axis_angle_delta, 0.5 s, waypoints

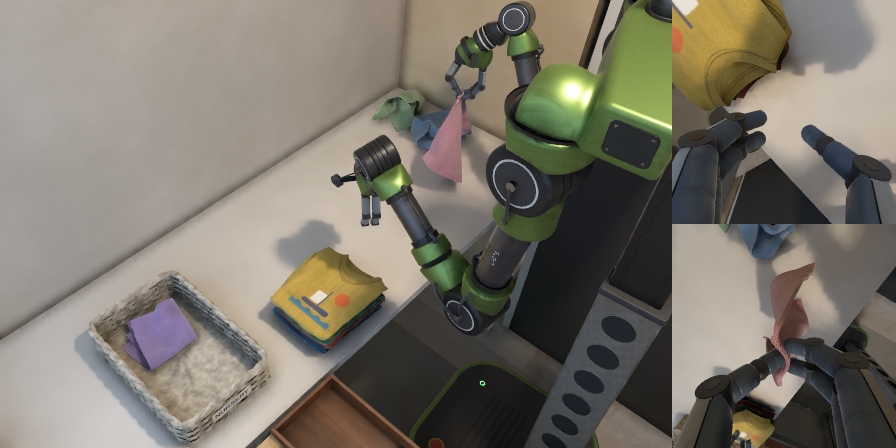R 477 -293 1123, 8 7 -99, -88 -47 -11, 0, tips 0 -8 142, 12 8 144, -12 8 144. L 463 116 1012, 0 -1 -100, 72 -69 1, 34, tips 0 26 145, 12 -25 147, -12 -25 146. Base. Camera -140 978 2050, 44 -54 -72, -77 -64 1

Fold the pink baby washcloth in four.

right position: -2.3 8.1 4.1; rotation: 0.71 -0.26 0.65 11.3; thumb: 0.0 2.3 -1.4; index: 0.0 -1.8 -0.9; middle: 0.0 -1.8 -0.9
left position: 0.0 0.0 0.0; rotation: 0.02 -0.27 0.96 0.5; gripper: 3.4; thumb: 0.0 0.0 0.0; index: 0.0 0.0 0.0; middle: 0.0 0.0 0.0
base: 0.0 0.0 0.0
